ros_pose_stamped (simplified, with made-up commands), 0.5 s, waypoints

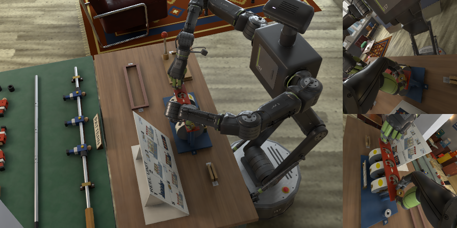R 442 -186 1026, -1 0 -100, 74 68 -1, 17, tips 12 32 123, 24 60 124, 6 67 125, -10 43 56, -22 42 51. L 486 63 1027, 0 -1 -100, 85 53 0, 17, tips 19 -32 124, 24 -65 125, 5 -63 124, -10 -43 56, -22 -42 51. Base. Camera 883 1036 2392, -19 -60 -77, -94 35 -4
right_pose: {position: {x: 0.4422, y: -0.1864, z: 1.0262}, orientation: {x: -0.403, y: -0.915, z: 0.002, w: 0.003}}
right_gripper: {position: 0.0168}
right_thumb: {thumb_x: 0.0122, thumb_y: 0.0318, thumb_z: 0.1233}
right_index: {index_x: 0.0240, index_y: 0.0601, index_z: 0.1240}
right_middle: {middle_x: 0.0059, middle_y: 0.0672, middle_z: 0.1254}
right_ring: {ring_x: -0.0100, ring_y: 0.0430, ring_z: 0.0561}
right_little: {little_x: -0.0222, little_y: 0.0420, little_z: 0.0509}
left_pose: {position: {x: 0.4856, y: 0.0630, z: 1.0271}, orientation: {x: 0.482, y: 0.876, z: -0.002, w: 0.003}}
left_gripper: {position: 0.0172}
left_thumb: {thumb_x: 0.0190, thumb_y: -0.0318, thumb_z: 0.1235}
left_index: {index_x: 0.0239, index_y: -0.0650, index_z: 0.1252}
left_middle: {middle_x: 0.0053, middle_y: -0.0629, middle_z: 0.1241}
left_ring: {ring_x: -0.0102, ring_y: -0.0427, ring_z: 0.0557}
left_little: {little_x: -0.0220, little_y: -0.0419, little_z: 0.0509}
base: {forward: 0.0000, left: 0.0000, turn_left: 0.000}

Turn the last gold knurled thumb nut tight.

right_pose: {position: {x: 0.4421, y: -0.1865, z: 1.0261}, orientation: {x: -0.406, y: -0.914, z: 0.002, w: 0.003}}
right_gripper: {position: 0.0000}
right_thumb: {thumb_x: 0.0222, thumb_y: 0.0608, thumb_z: 0.1114}
right_index: {index_x: 0.0219, index_y: 0.0487, index_z: 0.1199}
right_middle: {middle_x: 0.0048, middle_y: 0.0452, middle_z: 0.1164}
right_ring: {ring_x: -0.0101, ring_y: 0.0429, ring_z: 0.0560}
right_little: {little_x: -0.0215, little_y: 0.0412, little_z: 0.0508}
left_pose: {position: {x: 0.4848, y: 0.0636, z: 1.0270}, orientation: {x: 0.470, y: 0.883, z: -0.003, w: 0.001}}
left_gripper: {position: 0.0012}
left_thumb: {thumb_x: 0.0092, thumb_y: -0.0585, thumb_z: 0.1116}
left_index: {index_x: 0.0220, index_y: -0.0485, index_z: 0.1197}
left_middle: {middle_x: 0.0055, middle_y: -0.0528, middle_z: 0.1191}
left_ring: {ring_x: -0.0104, ring_y: -0.0425, ring_z: 0.0558}
left_little: {little_x: -0.0216, little_y: -0.0420, little_z: 0.0511}
base: {forward: 0.0001, left: -0.0001, turn_left: 0.000}
